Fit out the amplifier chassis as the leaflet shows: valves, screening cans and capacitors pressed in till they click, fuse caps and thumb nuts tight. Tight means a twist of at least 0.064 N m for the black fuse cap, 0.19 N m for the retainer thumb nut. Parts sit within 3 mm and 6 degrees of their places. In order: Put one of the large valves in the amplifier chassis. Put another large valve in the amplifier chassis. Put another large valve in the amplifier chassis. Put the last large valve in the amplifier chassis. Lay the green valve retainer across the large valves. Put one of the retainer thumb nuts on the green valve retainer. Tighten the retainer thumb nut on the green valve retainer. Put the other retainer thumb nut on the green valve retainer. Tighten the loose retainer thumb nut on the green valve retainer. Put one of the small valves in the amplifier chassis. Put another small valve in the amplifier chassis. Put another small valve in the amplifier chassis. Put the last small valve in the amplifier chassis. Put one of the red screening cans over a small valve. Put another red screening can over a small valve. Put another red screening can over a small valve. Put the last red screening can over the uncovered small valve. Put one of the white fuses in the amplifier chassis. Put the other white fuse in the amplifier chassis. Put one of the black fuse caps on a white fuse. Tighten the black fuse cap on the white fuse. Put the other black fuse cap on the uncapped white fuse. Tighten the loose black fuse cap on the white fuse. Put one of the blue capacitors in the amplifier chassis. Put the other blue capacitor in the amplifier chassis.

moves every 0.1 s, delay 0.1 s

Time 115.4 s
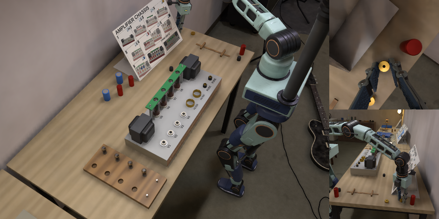C551 R520796648485599495467500594025e580696586

hold
hold
hold
R500494500
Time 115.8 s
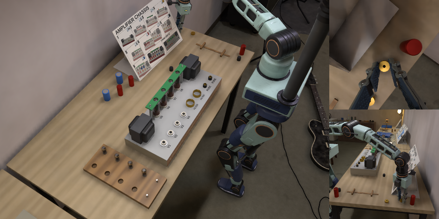C551 R520796648485599495467500594025e580696586

R500483500
R500469498500499500500
R500456496501498500500
R501450493501496500500
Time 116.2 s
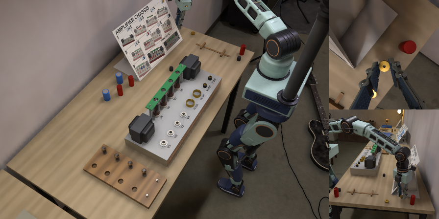C551 R520786648485599495466500594025e580690585

R501447490500494499500
R501448487500492499500
R500449483501490499500
R501455475502485499500
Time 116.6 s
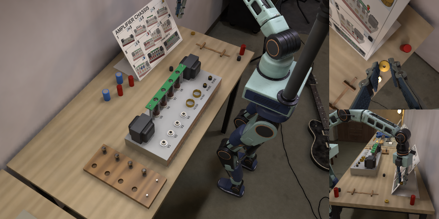C551 R520763643486599495457498590025e583673580

R501465464502477498500
R501478454503471497500
R501488449503468497500
R501494447502467497500
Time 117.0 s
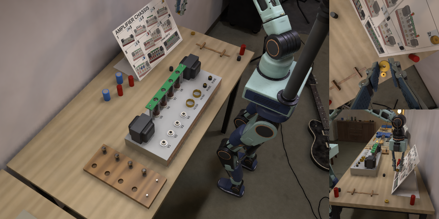C551 R520750626490599496427495568025e587655571

R501496447502466497500
R501496447502466497500
R501495446501466497500
R500495446500467497500
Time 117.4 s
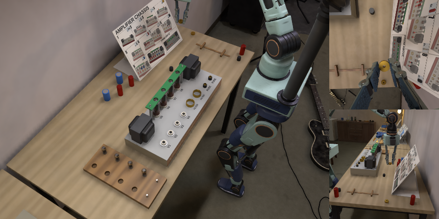C551 R521748602496600497403497522025e591643561

R500495447500466497500
R501495447500466497500
R501495447499467497500
R501495448499467496500
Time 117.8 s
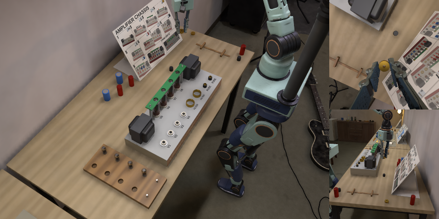C551 R521745578501600498405501470025e593636552

R500495447498467496500
R500495446498466496500
R501495447497466497500
R501495447496466497500
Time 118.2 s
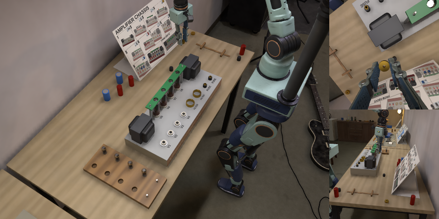C551 R521743555508600499433505426025e593632545

R501495447496466496500
R500497451497470496500
R500499458496474497500
R500501467496479498500e491505503
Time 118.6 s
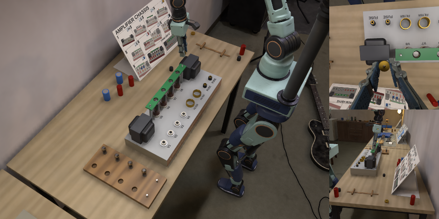C551 R521741532513599500475503403025e590631541

R500503477497485498500
R500503487498492499500
R500501494499497500500
R500500499
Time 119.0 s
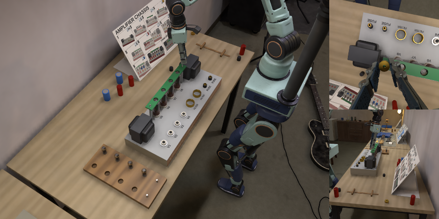C551 R521742523516599499495500400025e587633542

hold
hold
hold
R497506499
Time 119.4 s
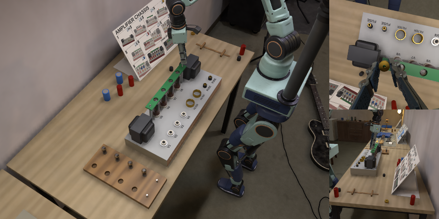C551 R521742523515599499495500400025e587633542

R494511498
R495511499
R498506500
R500504500
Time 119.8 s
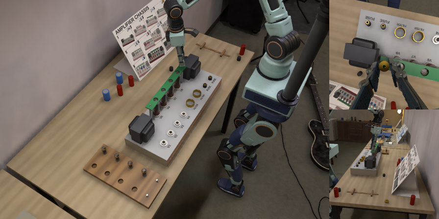C551 R519746523516599499495500400025e584635543

R500505500
R500507500
R500508500
R499506501
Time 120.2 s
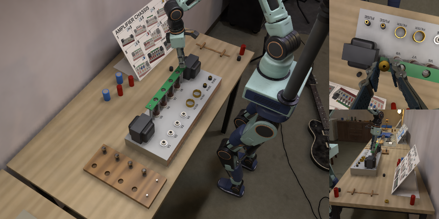C551 R520749523515599499495500400025e583636543

R499502501
hold
hold
R499502501500500500515
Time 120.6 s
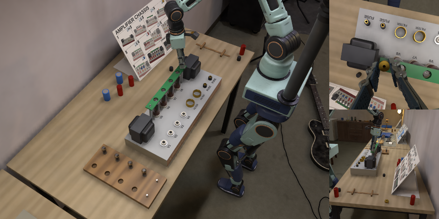C551 R520749523515599499495500400025e583636544

hold
hold
hold
hold
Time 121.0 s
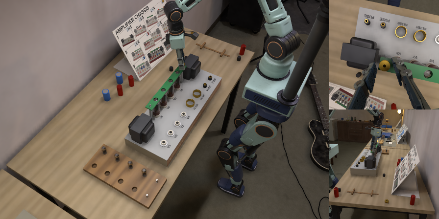C551 R519750523516599499495500400040e582636544

hold
R500500500500500502500
R501500500501500504500
R502500499501500507500
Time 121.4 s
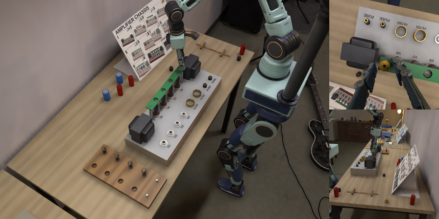C551 R520750523513599499495500400040e583636544

R501500499500500509500
R501499500500500508500
R501499500500500506500
hold
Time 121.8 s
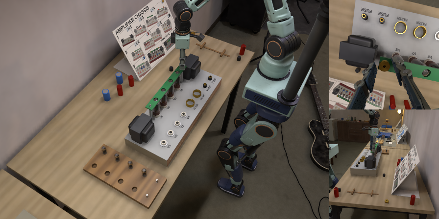C551 R520749523502600500495500400040e590631541

R501500500500500501500
R500500500
R500500500
hold
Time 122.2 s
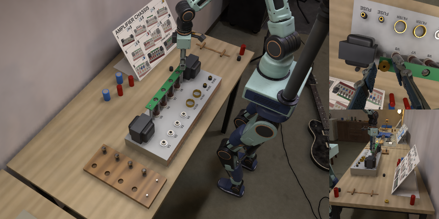C551 R520749522500600500495500400040e592630540

R500500500500500500474
R500500500
hold
hold
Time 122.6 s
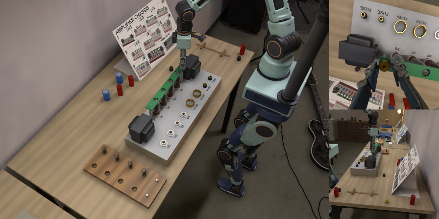C551 R520749522500600500495500400026e592630540

hold
hold
R500500500500512500500
R500500500500534500500
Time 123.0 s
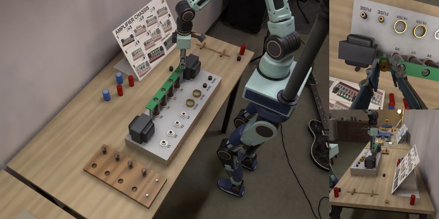C551 R520749522500600500493500400025e592630540

R500500500501548500500
R500500500501553501500
R500500500501553501500
R500499500501552500500
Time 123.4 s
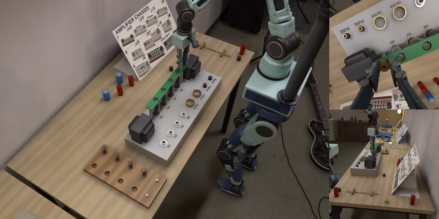C551 R520749522500600500436500423025e591628534

R500499501500552500500
R500499501500553500500
R500499501501553500500
R500499500501553500500
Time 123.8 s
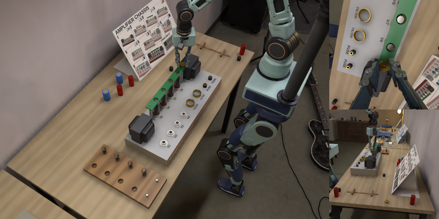C551 R520750522500600500400500503025e591626528

R500499500501552500500
R501499500501552501500
R501499500501553501500
R501499500500553500500
